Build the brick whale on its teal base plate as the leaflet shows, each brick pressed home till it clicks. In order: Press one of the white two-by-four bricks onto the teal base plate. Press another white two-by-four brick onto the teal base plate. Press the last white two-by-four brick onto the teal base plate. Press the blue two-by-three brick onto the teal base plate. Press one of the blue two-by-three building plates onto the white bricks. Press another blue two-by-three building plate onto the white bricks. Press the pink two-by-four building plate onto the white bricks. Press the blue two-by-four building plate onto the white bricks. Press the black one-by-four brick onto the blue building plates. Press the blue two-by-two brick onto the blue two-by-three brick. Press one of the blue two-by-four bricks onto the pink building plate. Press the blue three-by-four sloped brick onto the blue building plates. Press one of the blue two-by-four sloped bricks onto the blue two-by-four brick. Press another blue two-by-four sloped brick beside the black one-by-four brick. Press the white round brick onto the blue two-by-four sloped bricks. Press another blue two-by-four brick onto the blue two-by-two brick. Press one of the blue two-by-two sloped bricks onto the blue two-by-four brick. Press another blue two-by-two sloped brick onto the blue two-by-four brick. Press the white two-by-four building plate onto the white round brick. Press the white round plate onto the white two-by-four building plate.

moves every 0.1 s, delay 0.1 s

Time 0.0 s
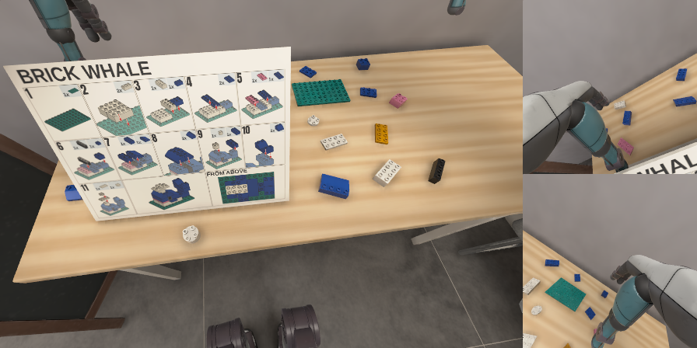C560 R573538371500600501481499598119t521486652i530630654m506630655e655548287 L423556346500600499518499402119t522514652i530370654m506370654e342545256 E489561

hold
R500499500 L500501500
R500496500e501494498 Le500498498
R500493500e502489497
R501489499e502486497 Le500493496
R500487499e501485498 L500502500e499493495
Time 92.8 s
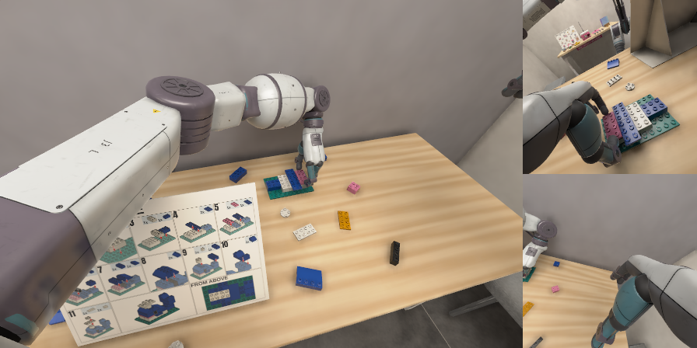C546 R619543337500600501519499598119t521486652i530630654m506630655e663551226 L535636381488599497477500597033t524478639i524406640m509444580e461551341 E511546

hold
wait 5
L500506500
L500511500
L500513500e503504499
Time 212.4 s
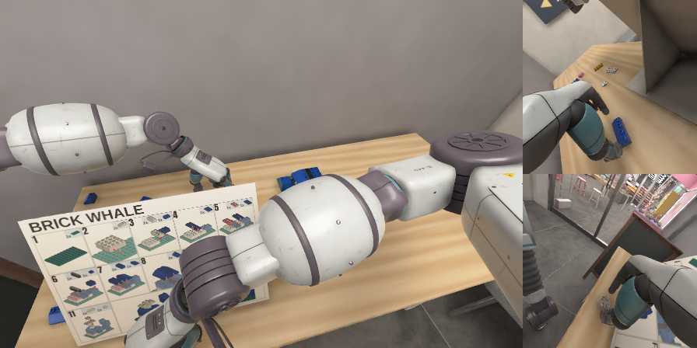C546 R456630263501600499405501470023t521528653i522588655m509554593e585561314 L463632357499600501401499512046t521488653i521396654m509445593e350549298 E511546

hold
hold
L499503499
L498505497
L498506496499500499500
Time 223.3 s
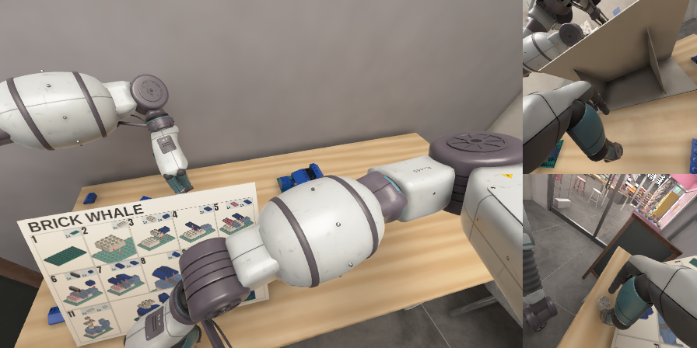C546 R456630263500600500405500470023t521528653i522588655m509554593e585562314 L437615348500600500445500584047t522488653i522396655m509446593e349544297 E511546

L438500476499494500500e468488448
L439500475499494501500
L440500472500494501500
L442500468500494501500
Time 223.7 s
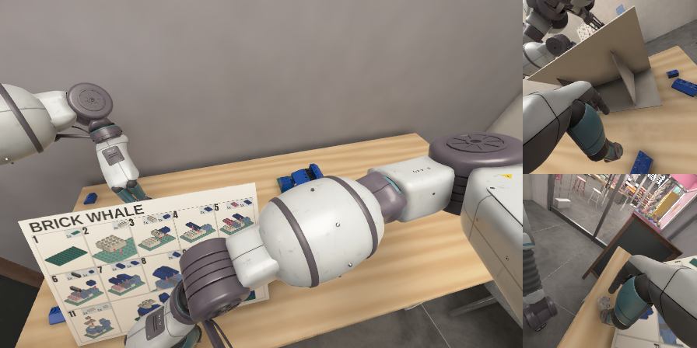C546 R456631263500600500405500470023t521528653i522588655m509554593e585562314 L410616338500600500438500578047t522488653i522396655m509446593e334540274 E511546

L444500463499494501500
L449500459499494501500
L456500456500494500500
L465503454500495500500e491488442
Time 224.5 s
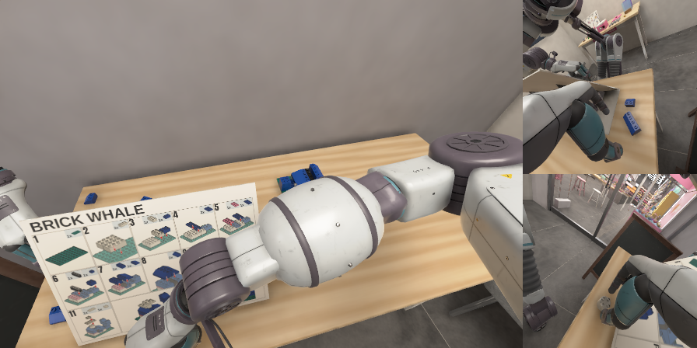C546 R456631263500600500405500470023t521528653i522588655m509554593e585562314 L376619306500600501426499567047t522488653i522396655m509446593e323530228 E511546

L500526482500498500500
L500516489
L500507495
L500502499
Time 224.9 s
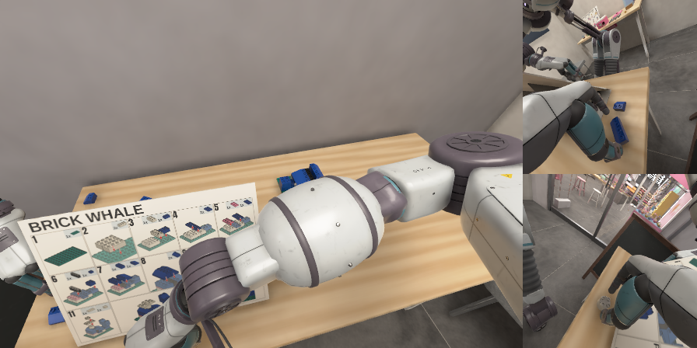C546 R456630263500600500405500470023t521528653i522588655m509554593e585562314 L374631295500600500424500565047t522488653i522396655m509446593e323528223 E511546

hold
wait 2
L501506501
L502513501
L501516501
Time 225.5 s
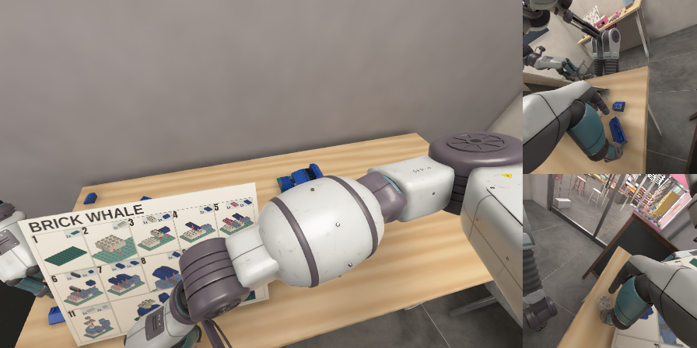C546 R456631263500600500405500470023t521528653i522588655m509554593e585562314 L374632295500600500424500565047t522488653i522396655m509446593e323528223 E511546

L500515500
L500512500
L500508500
L500504500
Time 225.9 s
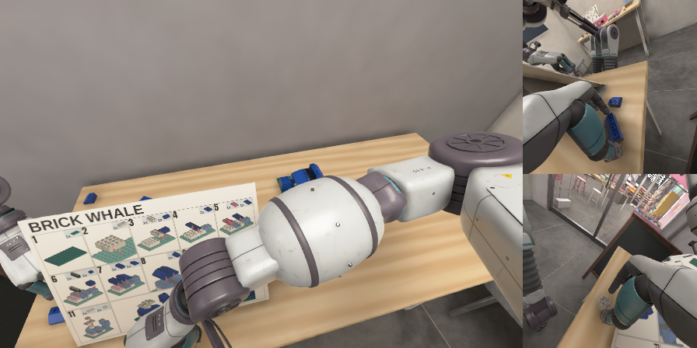C546 R456630263500600500405500470023t521528653i522588655m509554593e585562314 L375639295500600500424500565047t522488653i522396655m509446593e323529227 E511546

hold
hold
Lt500497501i500502500
Lt500494500i500505500
Lt500494500
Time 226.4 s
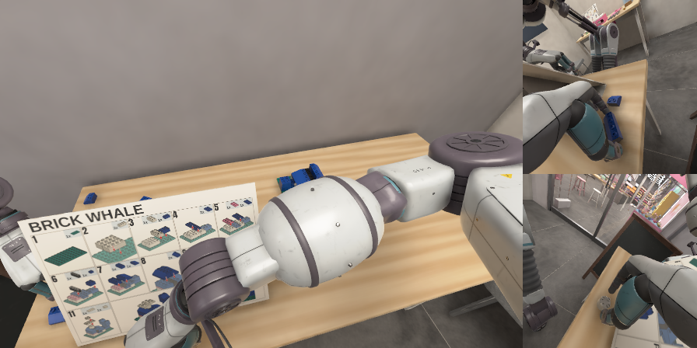C546 R456630263500600500405500470023t521528653i522588655m509554593e585562314 L375640295500600500424500565046t522488653i522396655m509446593e323529227 E511546

Li500505500
Lt500496500i500505500
hold
Lt501485499i502514499m500500497
Lt502475496i503524496m500501496
L500499500t502472495i504527495
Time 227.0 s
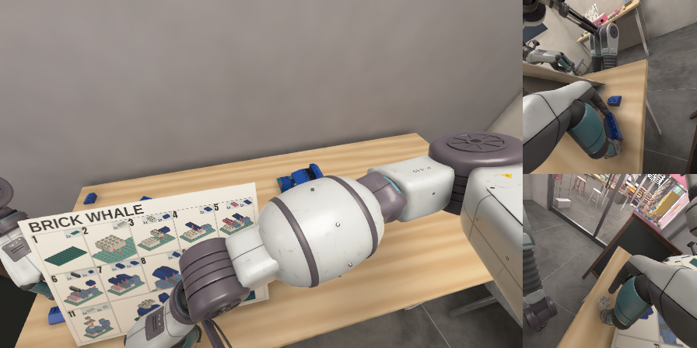C546 R456631263500600500405500470023t521528653i522588655m509554593e585562314 L375640295500600500424500565037t522482653i522402655m509446592e323529227 E511546

L500492500t502470494i504529494m500500496
L500483501m500500496
L499469506500498500500m500500496e500499489
L498459514500495500500m500500496e500501489
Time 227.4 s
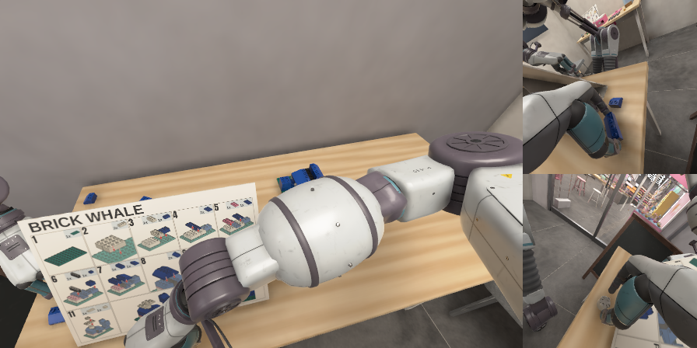C546 R456631263500600500405500470023t521528653i522588655m509554593e585562314 L375636295500600500424500565035t521480653i522403655m509446587e323528225 E511546

L499457529500489500500e500503499
L503462542499484499500m500500496e500505514
L513474553499480499500e500507526
L525488557500477500500e501509533
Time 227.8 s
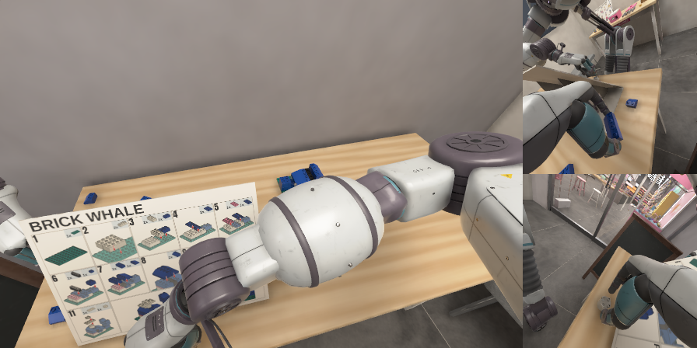C546 R456631263500600500405500470023t521528653i522588655m509554593e585562314 L375619307500600500415500553035t521480653i523403655m509446582e323529225 E511546

L536496554501476500500t503471494i503529494m500498498
L544499549501476500500
L549500544501476499500
L553501541501476499500
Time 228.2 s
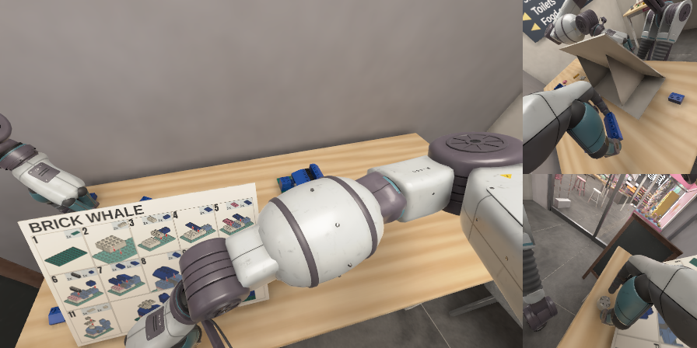C546 R456631263501600500405500470023t521528653i522588655m509554593e585562314 L389616329499600499402499521036t522480653i522403655m509445579e324533240 E511546

L555500538502476499500
L557500534502476499500
L559501531502476499500
L560500529502476499500
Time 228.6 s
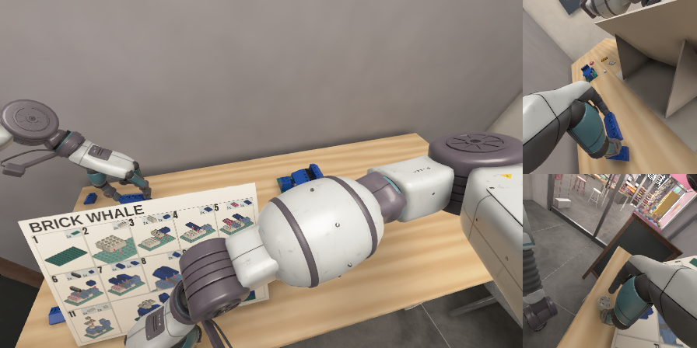C546 R456631263501600500405500470023t521528653i522588655m509554593e585562314 L412616345499600499401499485036t522480653i522403655m509444579e327536254 E511546

L559500526502477499500
L558501524501478499500
L558501522501478499500e518506542
L559500520502478499500e522508544
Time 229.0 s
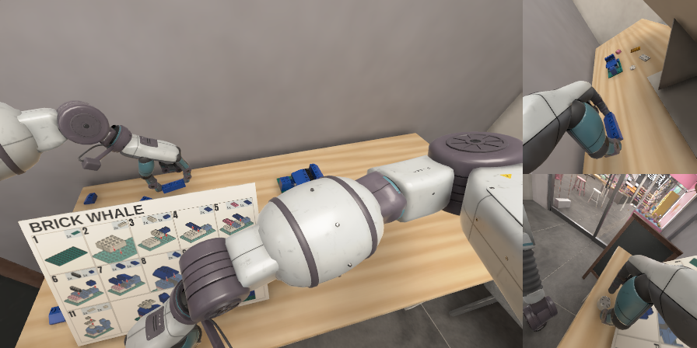C546 R456631263501600500405500470023t521528653i522588655m509554593e585562314 L437616357499600498412498453036t522480653i522403655m509444579e333540270 E511546

L561499518502478499500e528517547
L563501517501477499500e534522551
L565501517501476500500e540521555
L566500516502476500500e549520557
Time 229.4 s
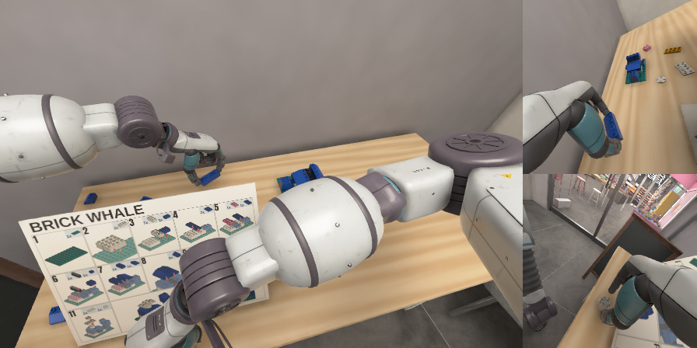C546 R456631263501600500405500470023t521528653i522588655m509554593e585562314 L462616365500600498432499427036t522480653i522403655m509444579e344546291 E511546

L567501514502476500500e556520557
L567501513501476500500e563520555
L567501512501476500500e570519552
L567501511501476500500e576517548
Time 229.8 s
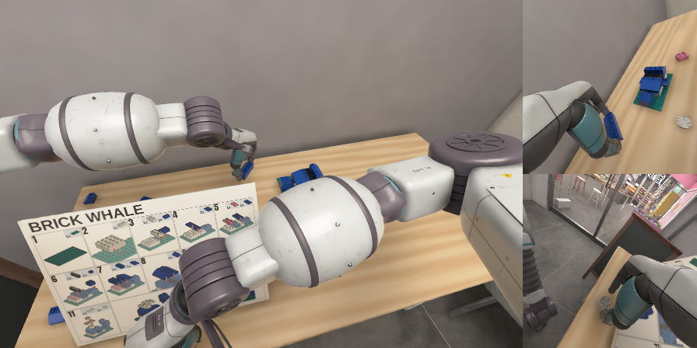C546 R456631263501600500405500470023t521528653i522588655m509554593e585562314 L489616371500600499462499407036t522480653i522403655m509444579e367554315 E511546

L565502509501477500500e579514542
L562501508501479501500
L555500507501481501500
L547501506501483501500e562501520
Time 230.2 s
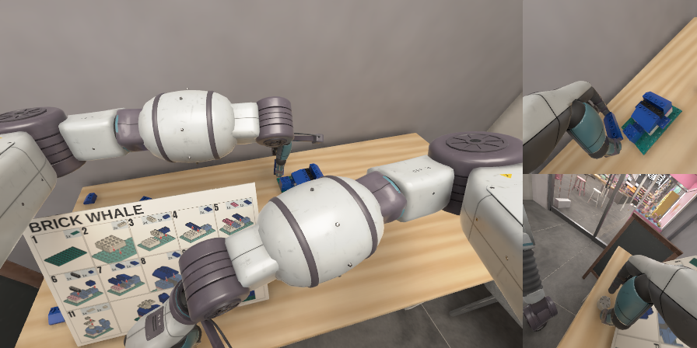C546 R456631263501600500405500470023t521528653i522588655m509554593e585562314 L513616375500600499491499400036t522480653i522403655m509444579e399560332 E511546

L538502505501487500500e552496515
L531503504501490500500e541500509
L521510503501492500500e530507504
L513517502501495500500e520509501
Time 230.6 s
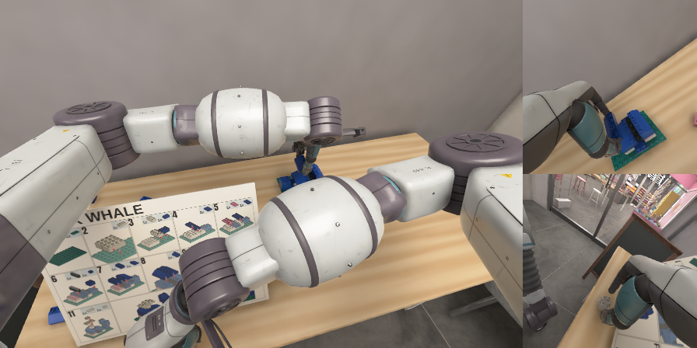C546 R455630263501600500405500470023t521528653i522588655m509554593e585562314 L533616378500600499516499401036t522480653i522403655m509444579e422561339 E511546

L506521501500498500500
L503516500
L500510500
hold
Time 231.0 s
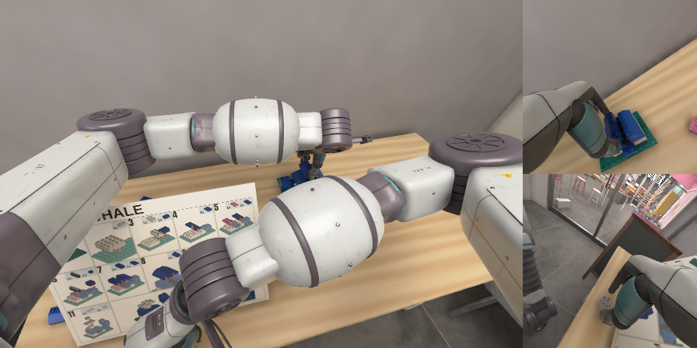C546 R456630263500600500405500470023t521528653i522588655m509554593e585562314 L537623379500600500521500402036t522480653i522403655m509444579e427565338 E511546

L500501500
hold
hold
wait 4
L502501500500499500500
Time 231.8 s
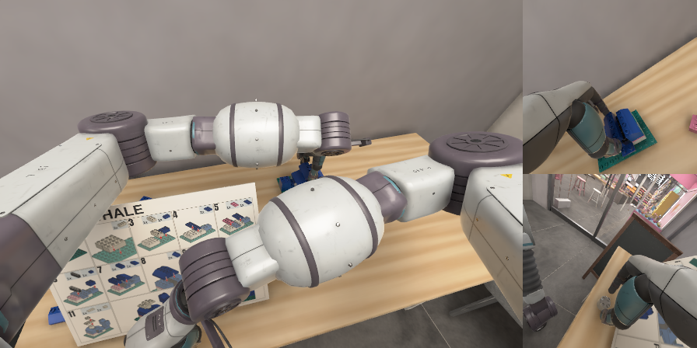C546 R456630263500600500405500470023t521528653i522588655m509554593e585562314 L537625379500600500521500402036t522480653i522403655m509444579e427565338 E511546

L504501500499499500500
L505501499
L504501499
hold
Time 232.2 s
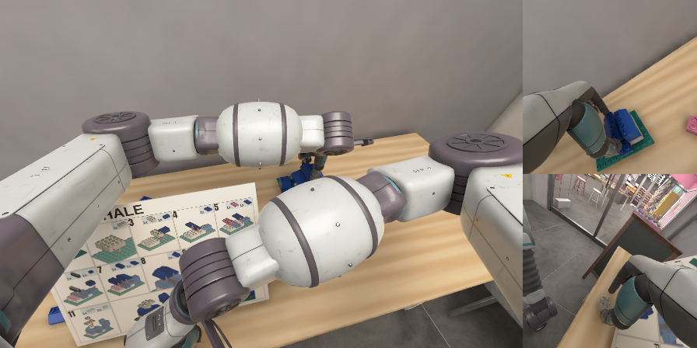C546 R456630263500600500405500470023t521528653i522588655m509554593e585562314 L538625378500600499521499402036t522480653i522403655m509444579e429566338 E511546

L501501500
L500503500
L500505500
L500504500
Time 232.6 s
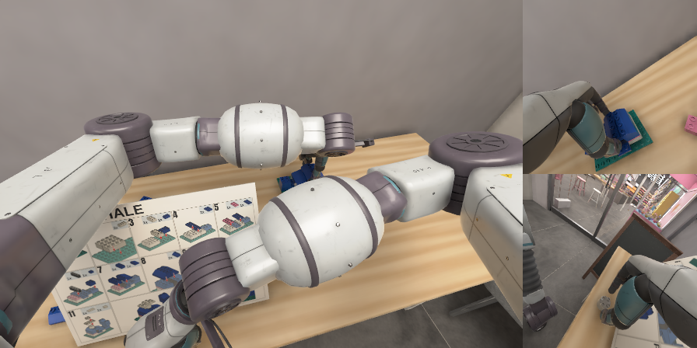C546 R456630263500600500405500470023t521528653i522588655m509554593e585562314 L539626378500600499521499402036t522480653i522403655m509444579e429566338 E511546

L500502500
hold
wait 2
L500507500
L500512500
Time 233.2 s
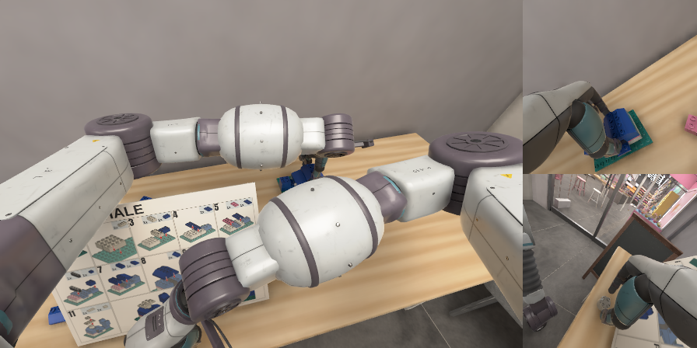C546 R456630263500600500405500470023t521528653i522588655m509554593e585562314 L539626378500600499521499402036t522480653i522403655m509444579e429567338 E511546

L500514500
L499516500e501504499
L499515501
L499514500
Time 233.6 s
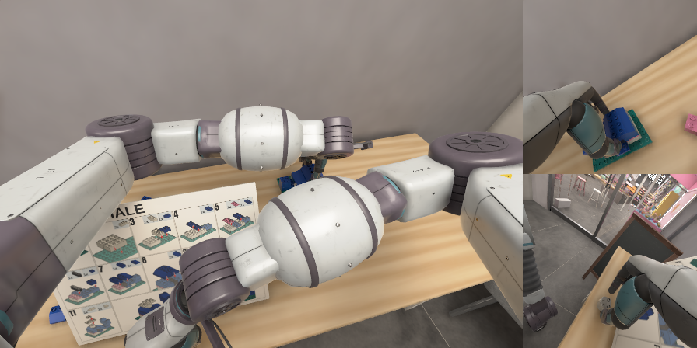C546 R456631263501600500405500470023t521528653i522588655m509554593e585562314 L539628379500600500521500402036t521480653i521403655m509444579e430567339 E511546

L499511500
L500508500
hold
hold
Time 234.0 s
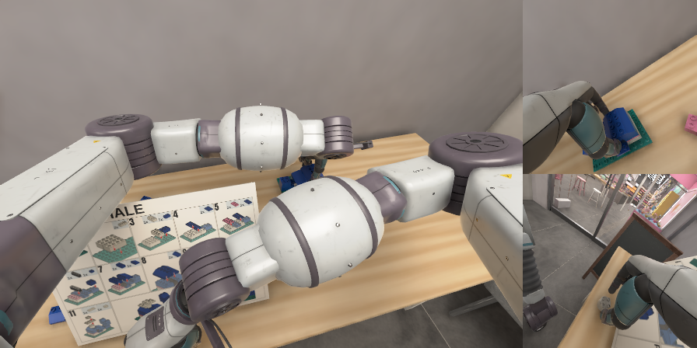C546 R456631263500600500405500470023t521528653i522588655m509554593e585562314 L539627379500600499521499402036t521480653i521403654m509444579e430567338 E511546

hold
L500504500
L500501500t502478497i503522497
L500501500t500493499i500508499
Lt500500499i500499500
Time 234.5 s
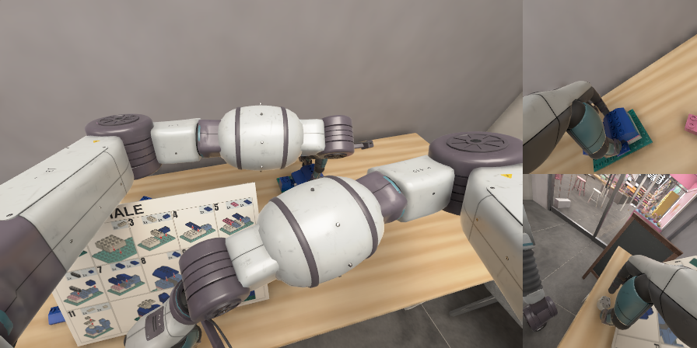C546 R456630263500600500405500470023t521528653i522588655m509554593e585562314 L539627378500600499521499402037t521481653i522403655m509444579e430567338 E511546

Lt500501500
hold
Li501500500
Lt500502500i500498500
Lt500505500i500495500m500501504
Lt500505500m500501508
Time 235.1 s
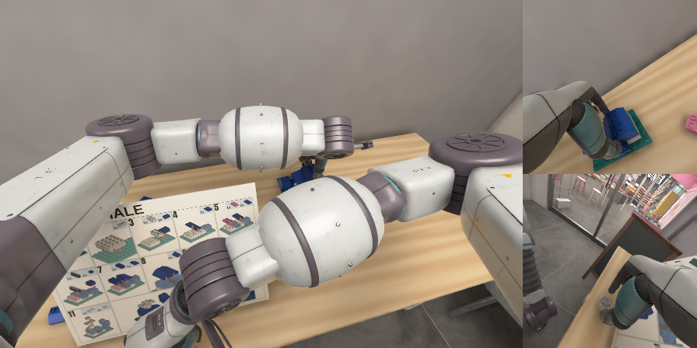C546 R456630263500600500405500470023t521528653i522588655m509554593e585562314 L539627378500600499521499402041t521484653i522399655m509444579e430567338 E511546

Lt500503500i500498500m500502509
L500498500i500501500m500500508
L500492500m500500506
L499484500t500497500i500502500m500499504
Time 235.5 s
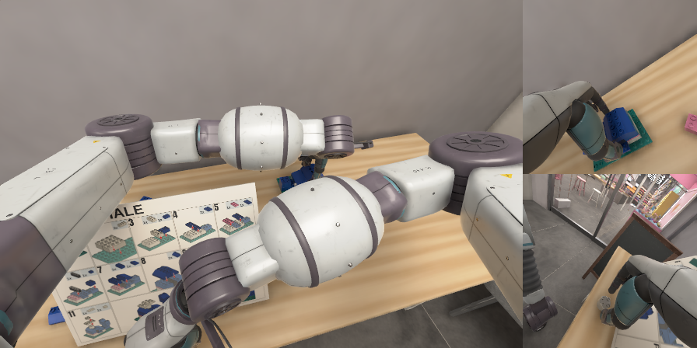C546 R456630263500600500405500470023t521528653i522588655m509554593e585562314 L539627378500600499521499402045t521487653i522397655m509446590e429567338 E511546

L494476499500502500500t500494500i500505500e491485503
L486473497500506500500t500490500i500508500m500500501
L472480496500512500500t500489500i500510500
L458492493500518500500t500490500i501510500e443488490
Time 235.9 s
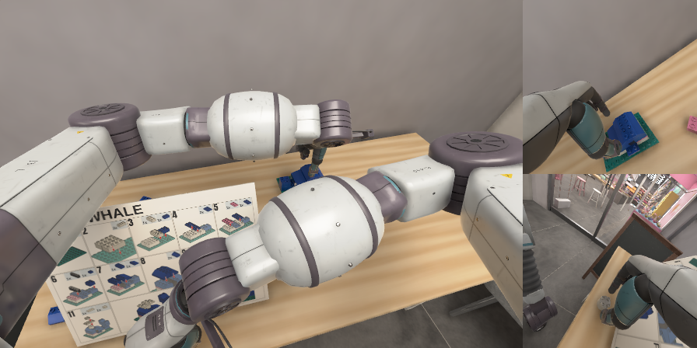C546 R455630263500600500405500470023t521528653i522588655m509554593e585562314 L535617377500600499515499401035t522480653i522403655m509446593e425562339 E511546

L446497492500523500500t500496500i500506500m500500499
L439499490500527500500t500503500i500501500m499500500
L435500489499528500500t500501500i500502500e414488463
L435500489499529500500m500500501e417484457
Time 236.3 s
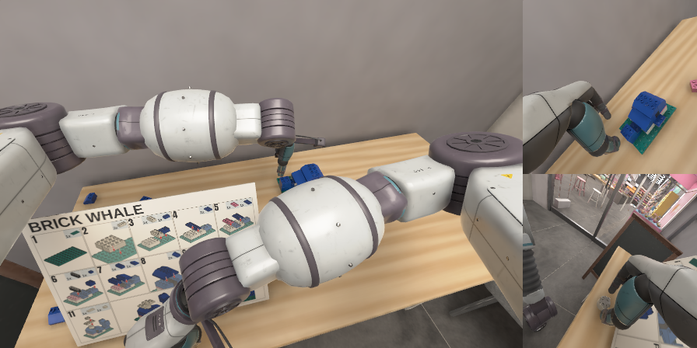C546 R456630263500600500405500470023t521528653i522588655m509554593e585562314 L512616374499600500480500402027t522476653i522410655m508446592e396558331 E511546

L435499489499529499500t500488498i501511498m500500498e424482452
L435501488499528499500t500499500i500501500m500500501e430483448
L436499489499528499500t500500501i500500501m500500501e439482447
L438500490499527500500t500503501i499495501e449481450
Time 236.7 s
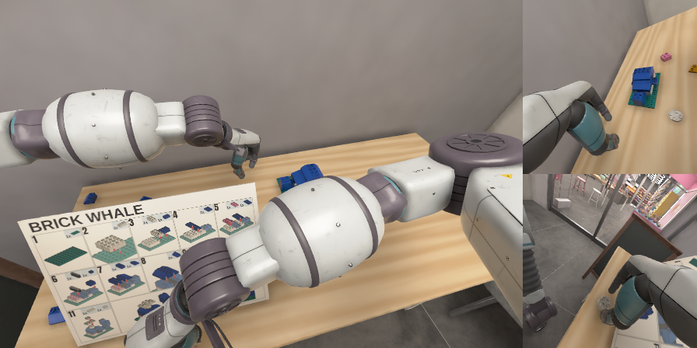C546 R456631263500600500405500470023t521528653i522588655m509554593e585562314 L484616369499600500441499419020t521471652i523415654m508446592e363550312 E511546

L442500491500525500500e459479455
L446501491499524499500e467484459
L448500492499523499500
L448501492499523500500
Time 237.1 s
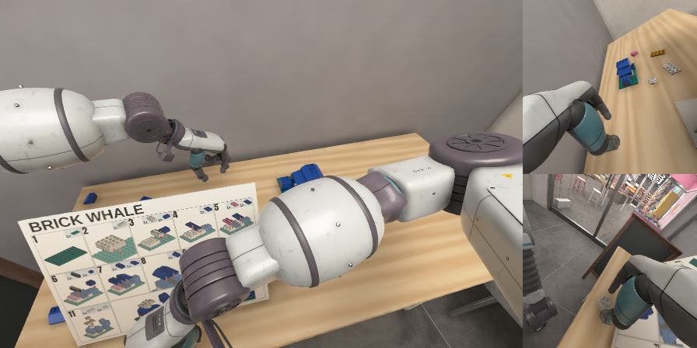C546 R456631263500600500405500470023t521528653i522588655m509554593e585562314 L460616365499600501416500446023t521472653i522412655m508446593e345543292 E511546

L447501492499523500500
L446501492499524500500
L443501491499525501500
L443502490498525501500
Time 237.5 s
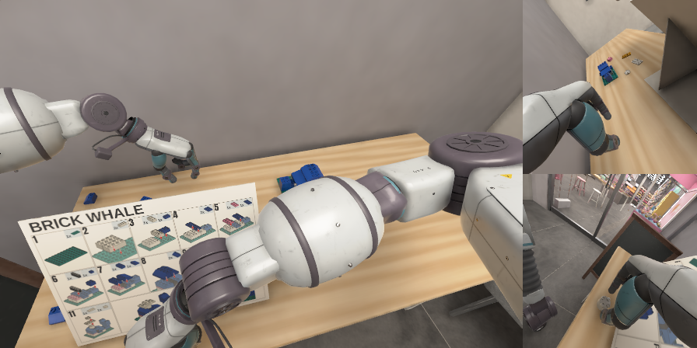C546 R456631263500600500405500470023t521528653i522588655m509554593e585562314 L437616361500600501402500478023t521472653i522412655m508446593e336541278 E511546

L444503491498524501500
L449510492499522501500
L455519493499520501500e498499496
L464527494498516501500
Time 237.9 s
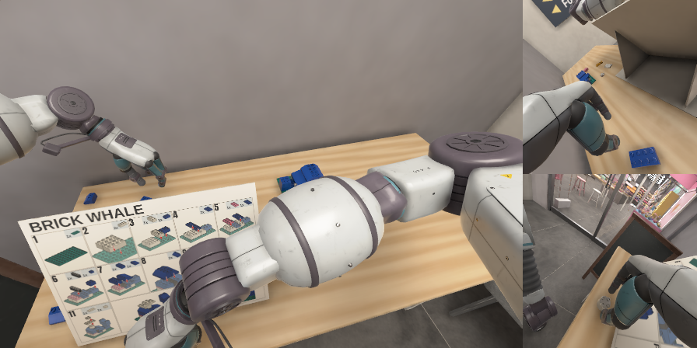C546 R456631263500600500405500470023t521528653i522588655m509554593e585562314 L415618357500600501401500512023t521472653i522412655m508446593e333541271 E511546

L472531496499513501500
L480529497499509501500
L487520498499505501500
L494510499500503501500
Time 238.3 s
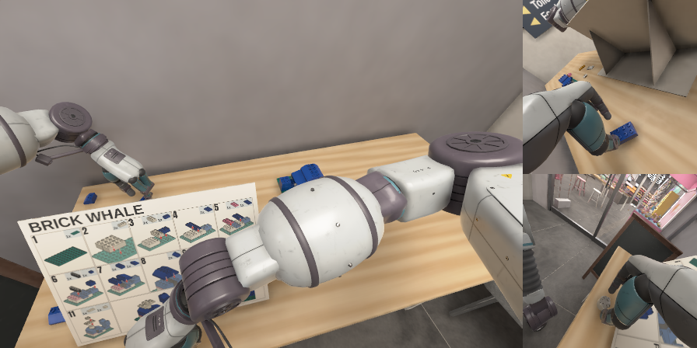C546 R456631263500600500405500470023t521528653i522588655m509554593e585562314 L404630355500600500404500529023t521472653i522412655m508446593e333542271 E511546

hold
hold
R498503500 L500500500
R496505500
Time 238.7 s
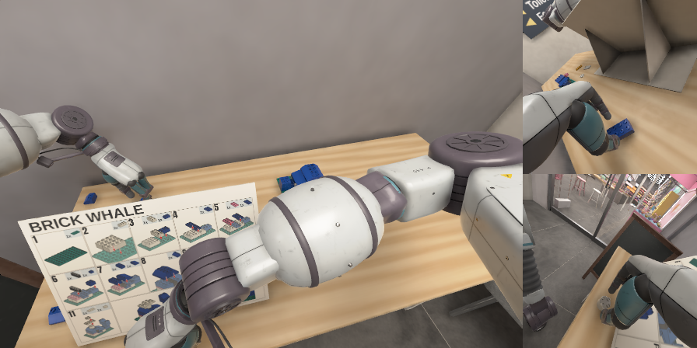C546 R455631263500600500405500470023t521528653i522588655m509554593e585562314 L403631355500600500405500531023t521472653i522412655m508446593e333543272 E511546

R495506500500501501500
R496507500
R498510500
R499512499
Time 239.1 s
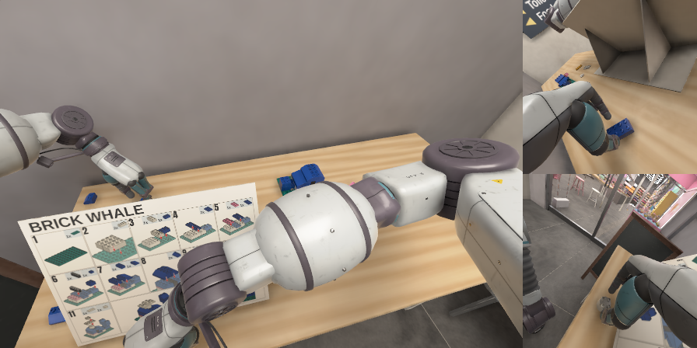C546 R454634263500600500404500471023t521528653i522588655m509554593e584565313 L403632355500600500405500531023t521472653i522412655m508446593e334543272 E511546

R500511500
R500508500
hold
hold
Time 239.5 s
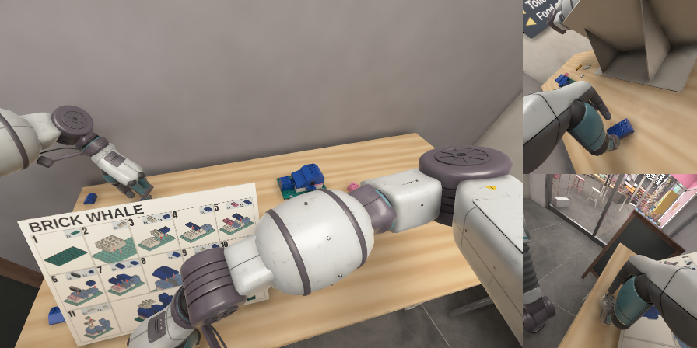C546 R454638263500600500404500471023t521528653i522588655m509554593e584568312 L403632355500600500405500531023t521472653i522412655m508446593e333543272 E511546

hold
R500500500
Rt500502500i500498500
Rt500505500i501495500
hold
Rt500504500i501495500
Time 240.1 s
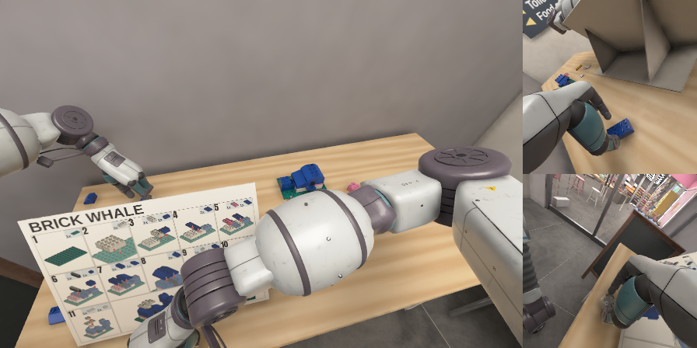C546 R453638263500600500404499471020t522530653i523586655m509554593e584568312 L403632355500600500405500531023t521472653i522412655m508446593e333543272 E511546

Rt500504500i500495500
Ri500495500
Rt500503499i500496499
Rt501512497i502488497m500500497
Rt502520494i503481493m500499496
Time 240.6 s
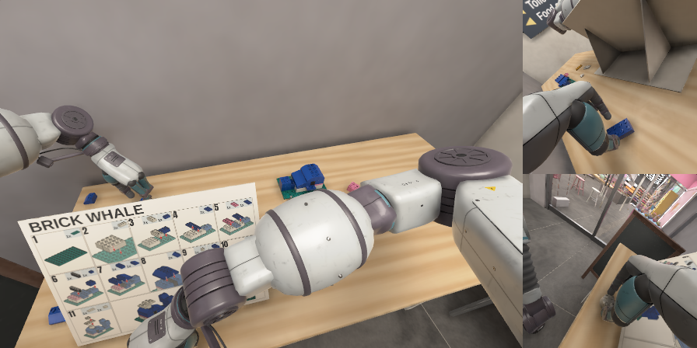C546 R453638263500600500404499471015t522533653i523582655m508554593e584568312 L403632355500600500405500531023t521472653i522412655m508446593e333543272 E511546

Rt502521494i503480493
R500499500t502522494i503479494m500500496
R500492500m500500496
R501483501m500500496
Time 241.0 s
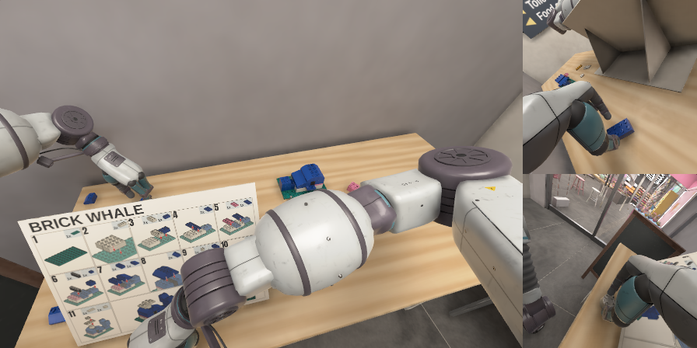C546 R453638263500600500404499471012t521534653i523580654m509554588e584568312 L403632355500600500405500531023t521472653i522412655m508446593e333543272 E511546

R506470503500498500500m500500496e505471506
R514459505500495500500
R528456509500492500500m500500496
R541461514500491500500
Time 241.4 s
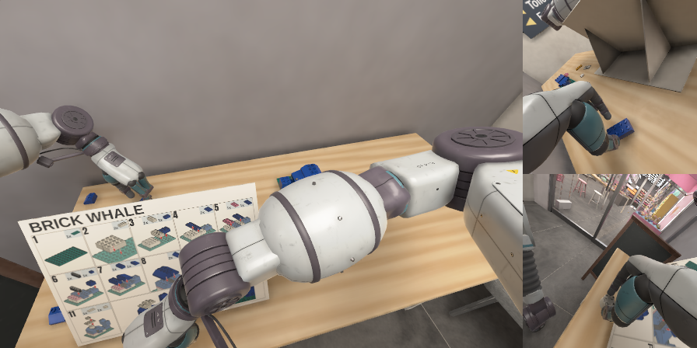C546 R457626264499600500405499468013t521534653i523580655m509554583e587557314 L403632355500600500405500531023t521472653i522412655m508446593e334543272 E511546

R553474518500492500500m500501497
R559487520499495500500
R562495522499499499500e568486458
R562499523499504499500e566489451
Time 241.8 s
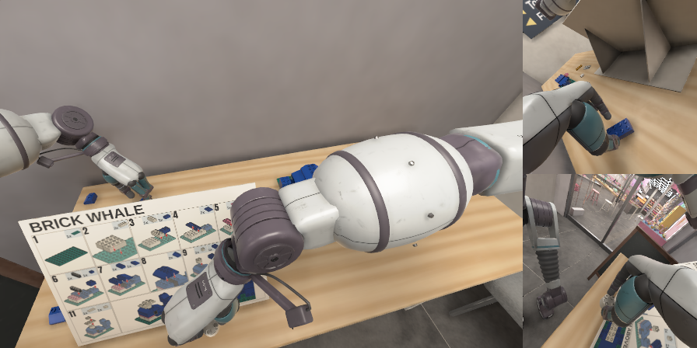C546 R474614270499600501409499458013t521534653i523580655m509555580e610541305 L403632355500600500405500531023t521472653i522412655m508446593e334543272 E511546

R562501523499509499500e564491444
R561501524500513499500
R561501526500518499500
R559501529500522499500e548495432
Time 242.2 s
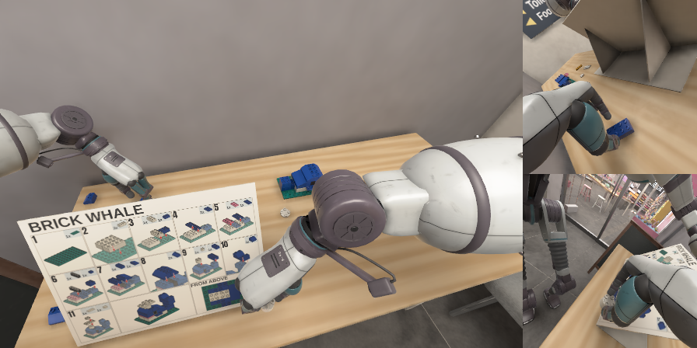C546 R504613281499600500405499468013t521534653i523580655m509555579e638538281 L403632355500600500405500531023t521472653i522412655m508446593e333543272 E511546

R555501535499525499500e537492439
R549501542499527499500
R540502550500529498500
R532502556500532498500
